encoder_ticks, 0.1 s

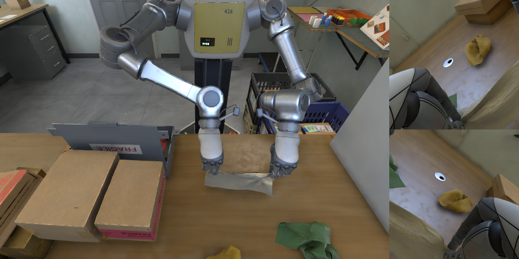R joints 83 37 -95 99 44 -63 95, 713 -25 132, 0 0 -100, 100 4 0, 0, tips 17 43 133, 18 59 134, 7 49 68, -11 46 61. L joints 41 29 -34 100 25 -84 40, 718 167 129, 1 0 -100, -99 12 -1, 0, tips 17 -43 133, 18 -59 134, 7 -49 68, -11 -47 60. Torso joints 698. Base. Camera 1099 -71 682, -72 -3 -69, -3 100 -1
2987,2467,962,3170,2544,1327,3128,0,17,43,133,18,59,134,7,49,68,-11,46,61,2511,2383,1663,3189,2336,1094,2506,0,17,-43,133,18,-59,134,7,-49,68,-11,-47,60,698,0,0,2048

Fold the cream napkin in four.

2980,2473,950,3207,2519,1311,3164,0,18,54,129,19,49,131,7,49,68,-11,46,61,2480,2389,1661,3233,2321,1082,2518,0,17,-52,131,19,-51,131,7,-48,68,-11,-47,60,697,0,0,2048
